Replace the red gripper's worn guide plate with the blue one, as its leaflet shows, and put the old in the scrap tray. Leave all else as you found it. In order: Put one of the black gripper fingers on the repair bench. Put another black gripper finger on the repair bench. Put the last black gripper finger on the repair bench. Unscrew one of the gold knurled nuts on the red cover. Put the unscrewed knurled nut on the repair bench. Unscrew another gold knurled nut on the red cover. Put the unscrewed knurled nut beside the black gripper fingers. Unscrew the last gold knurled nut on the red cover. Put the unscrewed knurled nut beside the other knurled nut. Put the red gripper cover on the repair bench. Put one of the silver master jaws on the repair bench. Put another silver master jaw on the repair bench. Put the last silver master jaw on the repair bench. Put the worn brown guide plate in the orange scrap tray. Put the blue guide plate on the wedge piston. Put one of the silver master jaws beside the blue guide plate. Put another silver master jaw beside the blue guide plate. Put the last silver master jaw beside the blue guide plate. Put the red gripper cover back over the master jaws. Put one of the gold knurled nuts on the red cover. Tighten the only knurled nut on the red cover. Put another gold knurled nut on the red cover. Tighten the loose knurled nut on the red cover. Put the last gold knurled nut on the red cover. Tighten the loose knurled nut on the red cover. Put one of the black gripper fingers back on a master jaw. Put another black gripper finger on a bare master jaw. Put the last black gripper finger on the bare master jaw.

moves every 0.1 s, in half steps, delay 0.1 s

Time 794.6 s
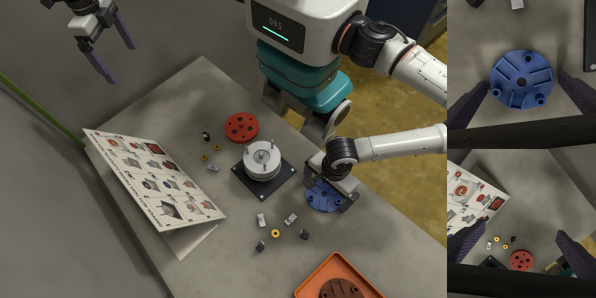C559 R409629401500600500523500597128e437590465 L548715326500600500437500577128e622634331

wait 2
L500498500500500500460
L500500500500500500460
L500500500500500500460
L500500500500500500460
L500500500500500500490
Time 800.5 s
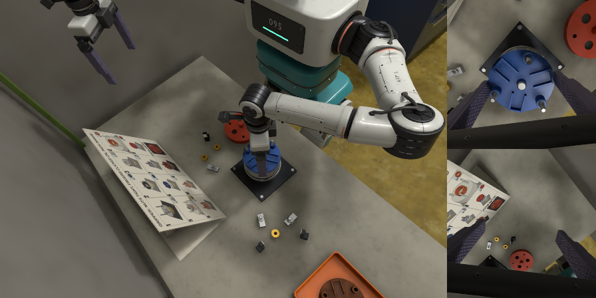C559 R409629401500600500523500597128e437590465 L502690350500600500499500600115e570617320

hold
L500500500500500500515
hold
hold
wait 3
L500492500
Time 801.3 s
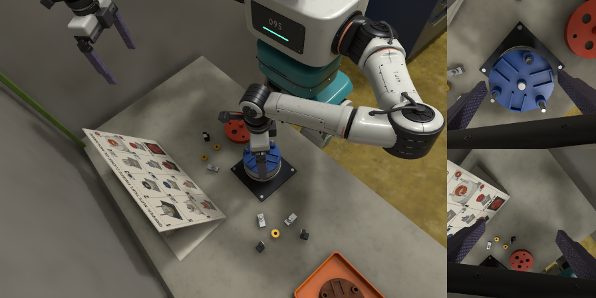C559 R409629401500600500523500597128e437590465 L502690350500600500499500600128e570617320

L500478500
L500460500e503476505
L501444502
L492440502
L480450501500504500500
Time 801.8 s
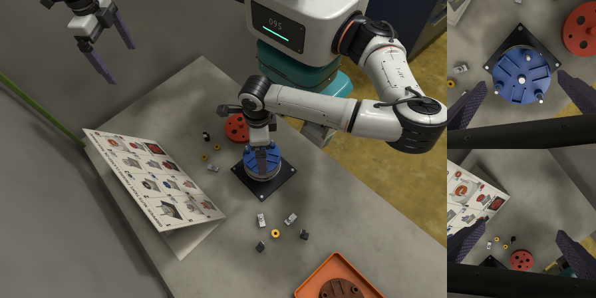C559 R409629401500600500523500597128e437590465 L502681350500600500499500600128e571612321

L455462504500510500460
L428472509499514498460
L410486512500516500460
L404502511500518500500
L407520508501516502460
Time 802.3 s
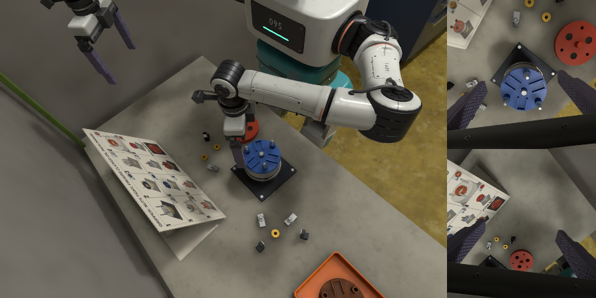C559 R408629402500600500523500597128e437590465 L487672352501600500509500600122e557608325

L411538509499516502460
L421558507499516502460
L435574505499518502460
L454582504501516502460e461534517
L469586502501516502469e475536509
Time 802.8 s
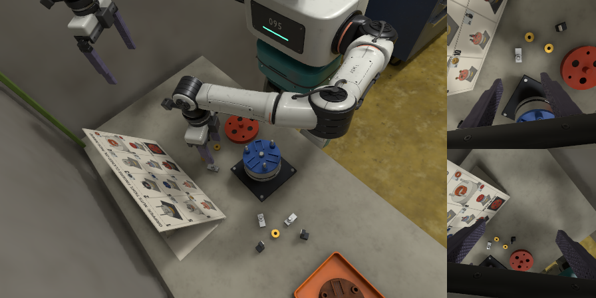C559 R408629402500600500523500597128e437590465 L464684354501600500525500597058e536615333

L484574500499514502500e486538502
L494554500499508502500
L498532501499504502500
hold
hold
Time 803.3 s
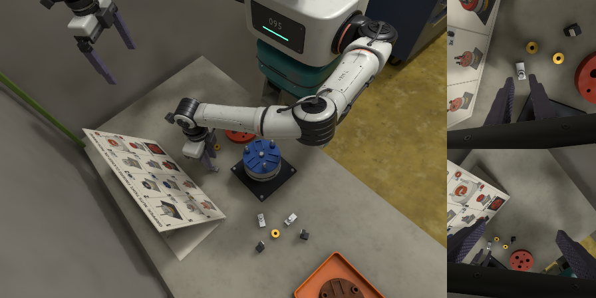C559 R408629401500600500523500597128e437590465 L460701355500600500535500594027e531623334

L499500498
hold
hold
L500516500
L500532500
L500546500
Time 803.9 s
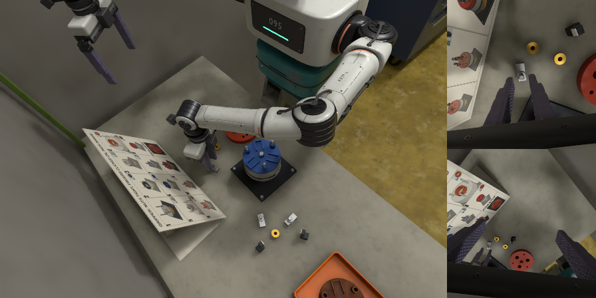C559 R409629402500600500523500597128e437590465 L460703355500600500535500594027e531624334

L500550500
L500540500
L500526500
L500512500
L500504500
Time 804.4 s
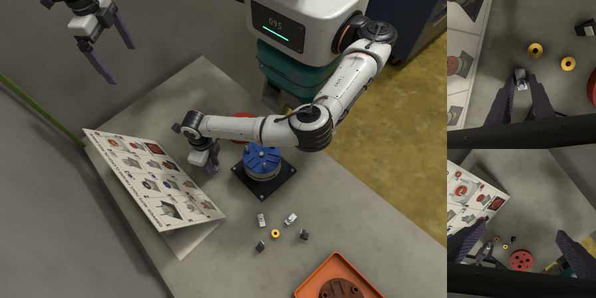C559 R409629401500600500523500597128e437590465 L460713355500600500535500594027e530630334

hold
L500500500500500500473
hold
hold
hold
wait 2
